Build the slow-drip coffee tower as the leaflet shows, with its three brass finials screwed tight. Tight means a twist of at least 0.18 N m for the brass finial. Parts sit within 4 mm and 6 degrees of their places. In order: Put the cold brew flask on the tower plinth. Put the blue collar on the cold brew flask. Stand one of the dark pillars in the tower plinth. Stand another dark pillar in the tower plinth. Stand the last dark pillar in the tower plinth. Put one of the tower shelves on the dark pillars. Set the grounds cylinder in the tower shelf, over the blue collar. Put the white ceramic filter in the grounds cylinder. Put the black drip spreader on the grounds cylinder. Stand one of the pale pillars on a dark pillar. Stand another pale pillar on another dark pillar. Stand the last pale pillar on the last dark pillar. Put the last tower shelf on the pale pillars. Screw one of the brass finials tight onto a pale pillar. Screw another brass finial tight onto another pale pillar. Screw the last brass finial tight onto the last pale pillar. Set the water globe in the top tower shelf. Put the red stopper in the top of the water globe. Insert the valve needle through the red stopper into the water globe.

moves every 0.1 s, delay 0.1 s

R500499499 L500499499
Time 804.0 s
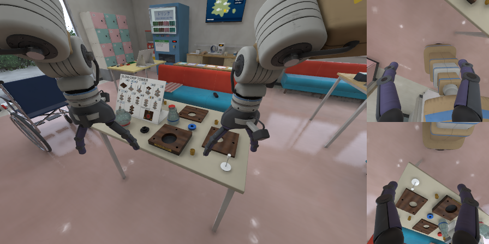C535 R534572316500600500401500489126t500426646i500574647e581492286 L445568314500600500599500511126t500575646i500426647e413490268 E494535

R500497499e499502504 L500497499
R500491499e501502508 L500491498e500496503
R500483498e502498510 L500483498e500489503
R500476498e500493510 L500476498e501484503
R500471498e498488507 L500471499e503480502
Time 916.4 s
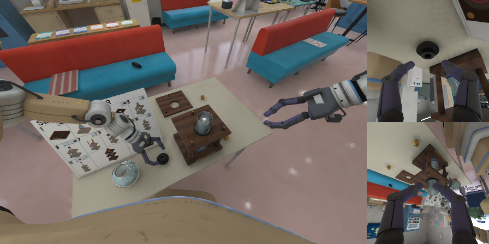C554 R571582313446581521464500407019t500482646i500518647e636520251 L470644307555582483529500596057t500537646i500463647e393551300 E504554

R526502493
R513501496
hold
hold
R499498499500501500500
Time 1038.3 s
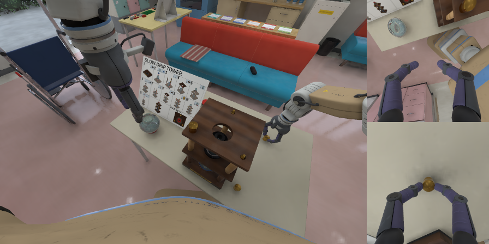C554 R612651335500600500524500403021t500483645i500520646e607549289 L468558301500600499567500425040t500529646i500472646e416474274 E504554

R498481497500499500500
R495472493500495500500
R491466487500490500500
R485459479500484501500
R480456472500479501500
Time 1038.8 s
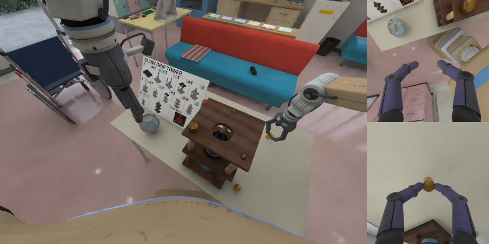C554 R610640331500600501533500406021t500483645i500520646e613541286 L468558301500600499567499425040t500529646i500472646e416474274 E504554

R477453468499476500500
R476454467499475500500
R475454467499475500500
R474453465499474501500
R474452465498474500500e505471485
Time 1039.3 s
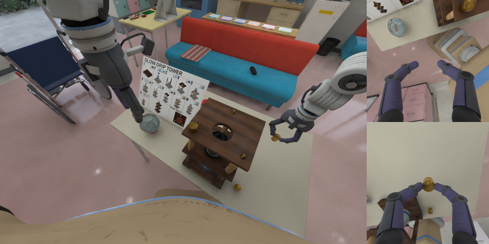C554 R598617316500600501570501428021t500483645i500520646e623525275 L468558301500600499567499425040t500529646i500472646e416474274 E504554

R473452466498474500500e500469488
R471450466498474500500e495464488
R469449466498475500500e491461488
R465450468498476500500e485457489
R460451471498477500500e480459493
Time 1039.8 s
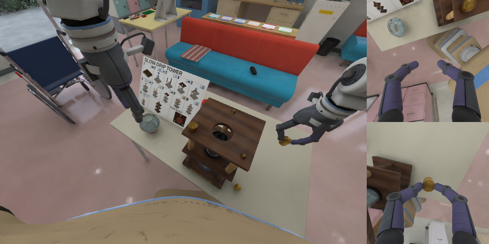C554 R584592299500600501594500466021t500483645i500520646e624508267 L468558301500600499567499425040t500529646i500472646e416474274 E504554

R456453474498479500500e475463496
R452455476498480500500e471465499
R447459479498481501500e466467502
R444464480498482501500e464473507
R444471482499483501500e462479510
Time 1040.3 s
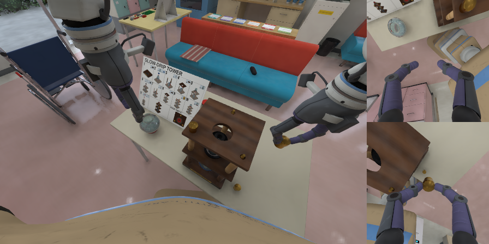C554 R560570287500600501600500502021t500483645i500520646e611489264 L468558301500600499567500425040t500529646i500472646e417474275 E504554

R447479484499485501500e462484510
R455489486499488501500
R467498489499492501500
R480505493499495501500
R491508496
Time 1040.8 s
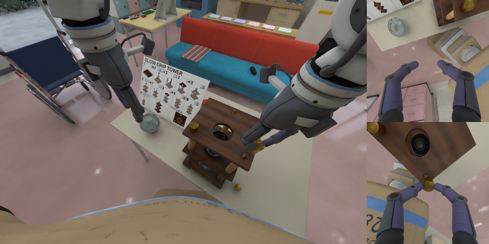C554 R539564281500600500597500523021t500483645i500520646e594480268 L468558301500600499567499425040t500529646i500472646e417474275 E504554

R497506498
hold
hold
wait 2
R500499499
R501500499
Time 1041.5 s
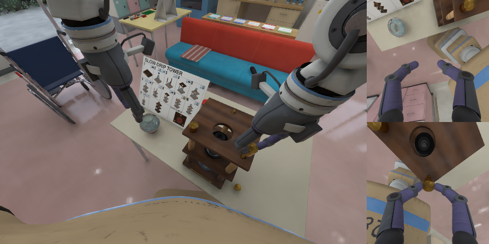C554 R538566281500600500597500524021t500483645i500520646e592481271 L468558301500600499567499425040t500529646i500472646e417474275 E504554

hold
hold
hold
R500504499
R499509499501500500500
R499510499
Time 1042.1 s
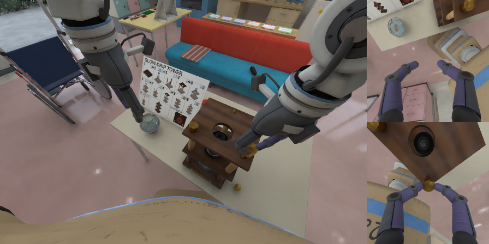C554 R538568281500600500597500524021t500483645i500520646e592482271 L468558301500600499567499425040t500529646i500472646e417474275 E504554

R500509498
R500508498
R500507499
R500504499
hold
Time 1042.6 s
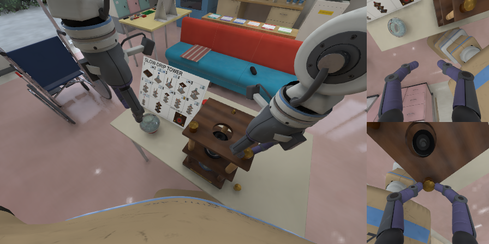C554 R538573281500600500597500524021t500483645i500520646e591484274 L468558301500600499567499425040t500529646i500472646e417474275 E504554

hold
R500501499 L503499498499496501500t500506500i500494500
R500503499500503500500 L508500498498490503500t500510500i500490500
R500503500500521500500 L513501497496485504500
R500503500499540500500e497501502 L516502497495482504500
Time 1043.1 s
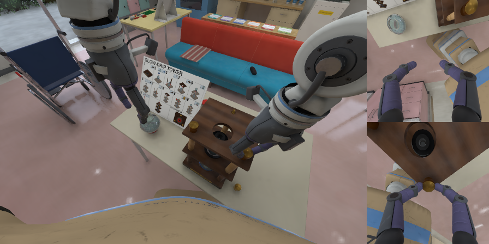C554 R538573281500600501598500520021t500483645i500520646e591484275 L470558301498600497573500432053t500536646i500466647e420474276 E504554

R500503500499550500500 L518502497493479505500
R500503499500553500500 L520502497493477505500
R500503499500553500500 L520502497493477504500
R500503499500554500500e499502502 L520502496492476503500
R500503499500554500500 L520502496491476502500
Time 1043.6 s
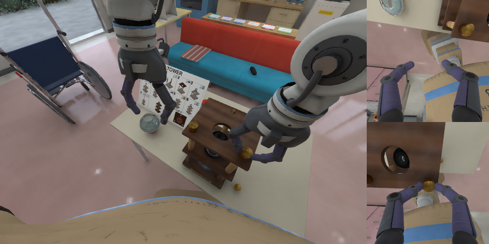C554 R537573281500600500577500437021t500483645i500520645e590485275 L480560299493598483594500465059t500538646i500463646e433477281 E504554

R501503499500553500500 L520502496491477502500
R501503499499554500500e499502503 L520503496492477501500
R501503499499554500500 L520503496492476500500
R501503499500553500500 L520503496491477499500
R501503499500554500500 L520503496491476498500
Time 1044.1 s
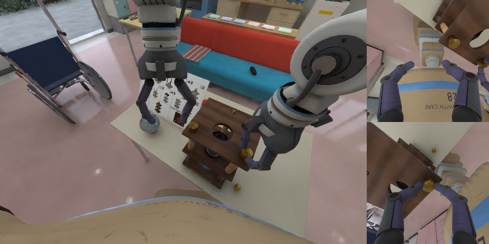C554 R538574281500600500495500400021t500483645i500520645e590484275 L490561297502594467600500507059t500538646i500463646e439485289 E504554

R501503499499553500500e499502502 L520504496492477498500
R501503499499552500500 L520505496492477497500
R501503498499553500500 L521506495492477496500
R501503498500553500500 L521507495492476495500
R501503498499553499500e498502502 L522509495492477495500
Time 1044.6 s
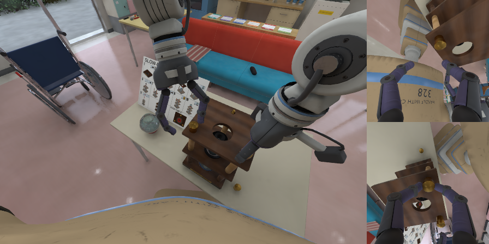C554 R538574282499600500417500445021t500483645i500520645e591485275 L502564295522588458589500546059t500538646i500462646e435497299 E504554

R500503498499554499500 L523511494493476494500
R500503498500554500500 L523513494494477494500
R500503498500553500500 L522514493494478494500
R500503498500553500500e500502503 L521517493495482494500
R500502498500549500500 L517518494497486495500
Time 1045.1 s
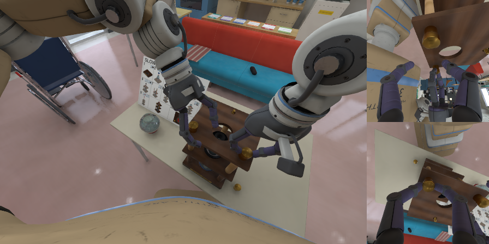C554 R538573281500600500406500535021t500483645i500520645e591485276 L515571293547580461563501578059t500538646i500462646e427514308 E504554

R500500498500532500500 L512517494498492496500
R500498498500513500500 L507515495499496498500
L505515495
R500498498 L504513495501500500500
L502507496
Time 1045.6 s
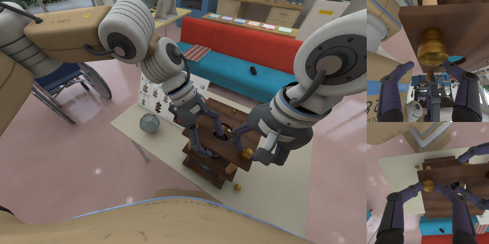C554 R538573281500600500426500567021t500482645i500520646e591485275 L520580290554577464555501584059t500538646i500462646e427525310 E504554

hold
R499498499
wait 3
L500499500
hold
hold
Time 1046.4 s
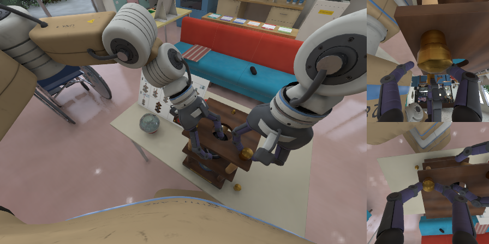C554 R538573281500600500426500567021t500482645i500520646e591485275 L521581290554577465555500584059t500538646i500462646e428526310 E504554

hold
Rt500511496i500483494 Lt500495500i500505500
Rt500499500i500499500
Rt500498500i500502500 Lt500495500i500505500
Rt500496500i500504500 Lt500494500i500505500
Rt500493500i500506500 Lt500494500i500505500
